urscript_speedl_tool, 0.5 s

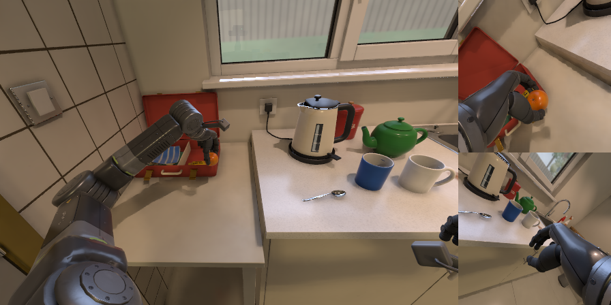R 365 331 185, 25 91 34, 54 -42 73, 20, tips 15 29 124, 23 64 125, 6 65 125, -10 40 66, -21 39 60. L -88 376 579, -1 100 0, -25 -1 -97, 45, tips 15 -15 124, 23 -74 125, 6 -75 125, -10 -42 56, -22 -41 51. Base. Head 43 28. Camera 1354, -3 53 85, 100 6 0

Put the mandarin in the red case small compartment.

speedl(in_tool([0.000, 0.000, 0.000, 0.00, 0.00, 0.00]), a=5) # right
rq_move(201) # right
set_thumb([0.000, 0.000, 0.000]) # right
set_index([0.000, 0.000, 0.000]) # right
set_middle([0.000, 0.000, 0.000]) # right
set_ring([0.000, 0.000, 0.000]) # right
set_little([0.000, 0.000, 0.000]) # right
speedl(in_tool([-0.085, -0.094, 0.001, 0.04, 0.00, -0.09]), a=5) # left
rq_move(175) # left
set_thumb([0.000, 0.000, 0.000]) # left
set_index([0.000, 0.000, 0.000]) # left
set_middle([0.000, 0.000, 0.000]) # left
set_ring([0.000, 0.000, 0.000]) # left
set_little([0.000, 0.000, 0.000]) # left
set_base([0.000, 0.000, 0.000])
set_head([0.00, 0.00])
